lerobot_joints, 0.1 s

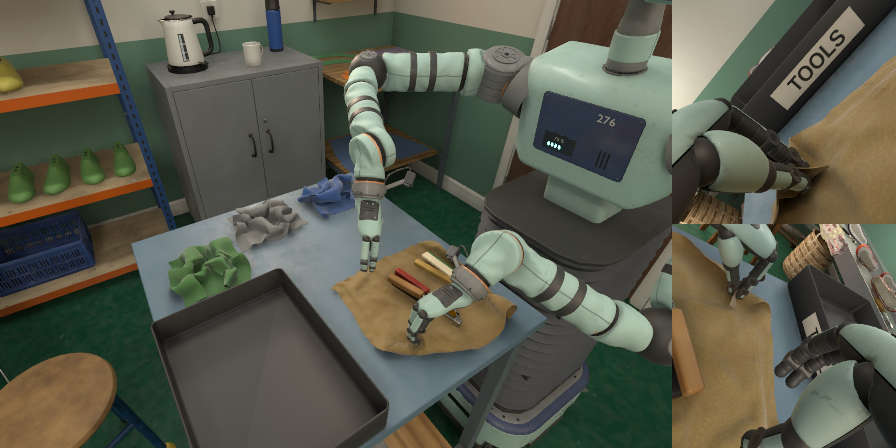R joints 86 60 -82 104 89 -47 32, 539 -101 82, 0 0 -100, 65 76 0, 48, tips 13 9 105, 18 69 105, 4 70 105. L joints 38 17 -37 107 16 -93 78, 554 59 23, 34 0 -94, -94 1 -34, 0, tips 14 -36 106, 20 -43 106, 6 -40 106. Torso joints 201. Base. Camera 881 332 576, -42 -68 -60, -85 53 -1
{"right_j1.pos": 86.4, "right_j2.pos": 60.4, "right_j3.pos": -81.6, "right_j4.pos": 104.4, "right_j5.pos": 88.5, "right_j6.pos": -47.3, "right_j7.pos": 32.0, "right_grip.pos": 59, "right_thumb_x.pos": 12.7, "right_thumb_y.pos": 9.3, "right_thumb_z.pos": 104.8, "right_index_x.pos": 17.8, "right_index_y.pos": 69.3, "right_index_z.pos": 105.2, "right_middle_x.pos": 3.8, "right_middle_y.pos": 70.0, "right_middle_z.pos": 105.5, "left_j1.pos": 37.8, "left_j2.pos": 17.3, "left_j3.pos": -36.9, "left_j4.pos": 106.8, "left_j5.pos": 16.0, "left_j6.pos": -93.4, "left_j7.pos": 78.2, "left_grip.pos": 0, "left_thumb_x.pos": 14.1, "left_thumb_y.pos": -35.5, "left_thumb_z.pos": 105.7, "left_index_x.pos": 20.1, "left_index_y.pos": -43.3, "left_index_z.pos": 105.9, "left_middle_x.pos": 6.0, "left_middle_y.pos": -40.3, "left_middle_z.pos": 106.0, "t1.pos": 200.9, "forward.pos": 0.0, "left.pos": 0.0, "turn_left.pos": 0.0}

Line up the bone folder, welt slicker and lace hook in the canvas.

{"right_j1.pos": 86.9, "right_j2.pos": 60.4, "right_j3.pos": -82.2, "right_j4.pos": 107.3, "right_j5.pos": 82.2, "right_j6.pos": -49.7, "right_j7.pos": 43.7, "right_grip.pos": 59, "right_thumb_x.pos": 12.8, "right_thumb_y.pos": 9.3, "right_thumb_z.pos": 104.9, "right_index_x.pos": 17.7, "right_index_y.pos": 69.3, "right_index_z.pos": 105.2, "right_middle_x.pos": 3.8, "right_middle_y.pos": 70.1, "right_middle_z.pos": 105.4, "left_j1.pos": 39.1, "left_j2.pos": 18.5, "left_j3.pos": -35.0, "left_j4.pos": 107.3, "left_j5.pos": 22.4, "left_j6.pos": -94.7, "left_j7.pos": 75.4, "left_grip.pos": 0, "left_thumb_x.pos": 15.5, "left_thumb_y.pos": -61.6, "left_thumb_z.pos": 94.9, "left_index_x.pos": 15.3, "left_index_y.pos": -26.2, "left_index_z.pos": 97.9, "left_middle_x.pos": 4.2, "left_middle_y.pos": -31.8, "left_middle_z.pos": 101.3, "t1.pos": 201.4, "forward.pos": 0.1, "left.pos": 0.0, "turn_left.pos": 0.0}
